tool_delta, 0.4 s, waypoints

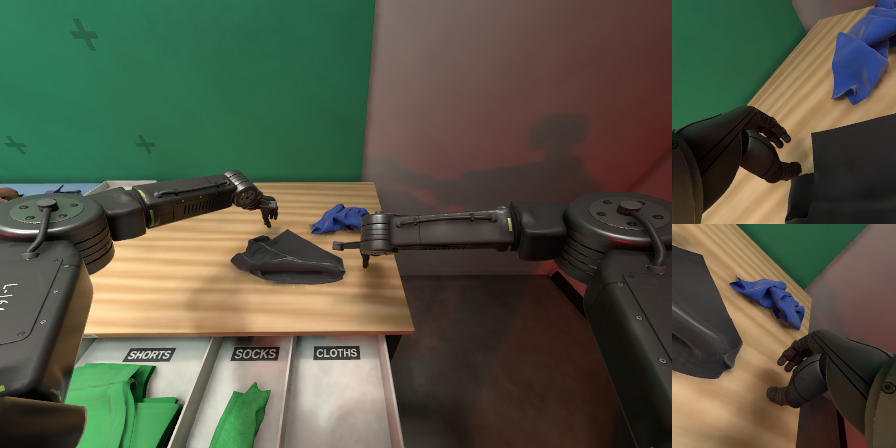R 79 459 401, 0 100 0, 12 0 99, 31, tips 12 17 105, 18 62 106, 3 61 106, -10 62 102, -23 64 92. L -208 458 560, 0 100 0, -15 0 -99, 29, tips 13 -18 105, 18 -60 106, 3 -60 105, -11 -61 102, -23 -62 92. Base. Head 5 40. Camera 683, 0 64 76, 100 0 0

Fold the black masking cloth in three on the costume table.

R545504509500500530501t500499500i500500500m500500500r500500500l500501500 L530488524500500482499t500500500i501501500m500499500r500500500l499500500 B500500500
